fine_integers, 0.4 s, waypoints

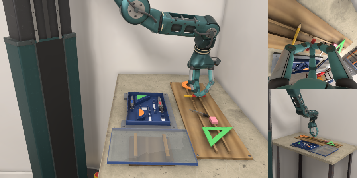R 376 340 52, 22 -26 -94, 61 -71 34, 5, tips 0 -16 152, 7 4 151, -6 4 151. Base. Camera 722 -433 427, -60 69 -41, 75 66 2
37612,34010,5230,26344,9770,1719,474,0,-1639,15230,731,422,15066,-622,359,15149,0,0,0

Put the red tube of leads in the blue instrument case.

36765,29258,5263,24478,15326,3055,0,0,-1120,15017,480,293,14938,-109,52,14841,6,0,-2
